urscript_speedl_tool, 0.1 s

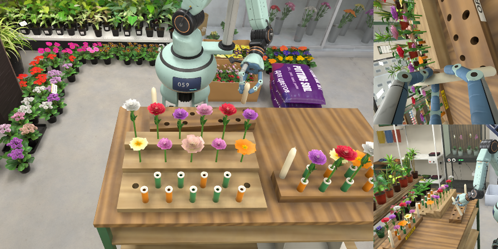R 253 647 901, -31 53 -79, 68 71 21, 27, tips 0 -15 146, 24 14 145, -20 10 147. Base. Camera 820, 2 69 73, 100 -3 0

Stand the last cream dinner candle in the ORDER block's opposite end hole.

speedl(in_tool([-0.010, 0.014, -0.047, 0.53, -0.31, 0.08]), a=5)
rq_move(233)
set_thumb([0.000, 0.000, 0.000])
set_index([0.000, 0.000, 0.000])
set_middle([0.000, 0.000, 0.000])
set_base([0.000, 0.000, 0.00])
